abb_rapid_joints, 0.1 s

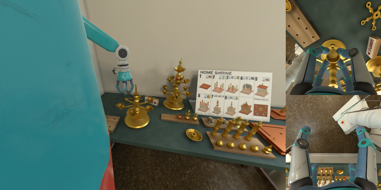R joints 64 47 -70 137 75 -94 6, 276 -151 251, 0 0 -100, -8 100 0, 126, tips 0 -73 123, 72 0 123, 0 72 123, -72 0 123. L joints 3 98 -37 104 91 -55 -103, 288 575 169, 0 0 -100, 42 91 0, 27, tips 0 19 123, 21 0 123, 0 -21 123, -20 0 123. Torso joints 559. Base. Head 60 28. Camera 121 79 421, 44 76 -47, 87 -50 0
T_ROB_R: MoveAbsJ [63.8,46.9,-69.8,136.9,74.8,-93.9,5.5], vmax, fine, tool0;
T_ROB_R: g_MoveTo 126.1;
T_ROB_R: Set_thumb [0.0,-72.5,123.2];
T_ROB_R: Set_index [72.4,0.0,123.3];
T_ROB_R: Set_middle [0.0,72.4,123.3];
T_ROB_R: Set_ring [-72.4,0.0,123.3];
T_ROB_L: MoveAbsJ [3.0,98.4,-36.6,103.8,90.9,-54.9,-103.5], vmax, fine, tool0;
T_ROB_L: g_MoveTo 26.5;
T_ROB_L: Set_thumb [0.0,19.2,123.4];
T_ROB_L: Set_index [20.7,0.0,122.7];
T_ROB_L: Set_middle [0.0,-20.7,123.5];
T_ROB_L: Set_ring [-19.8,0.0,122.9];
Set_torso [559.2];
Set_base [0.0,0.0,0.0];
Set_head [60.1,28.2];

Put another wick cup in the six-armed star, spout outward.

T_ROB_L: MoveAbsJ [3.1,98.0,-36.8,103.5,90.4,-55.1,-103.5], vmax, fine, tool0;
T_ROB_L: g_MoveTo 11.8;
T_ROB_L: Set_thumb [0.0,9.6,119.4];
T_ROB_L: Set_index [9.2,0.0,117.5];
T_ROB_L: Set_middle [0.0,-6.2,117.3];
T_ROB_L: Set_ring [-8.2,0.0,117.7];
Set_base [0.2,0.0,0.0];
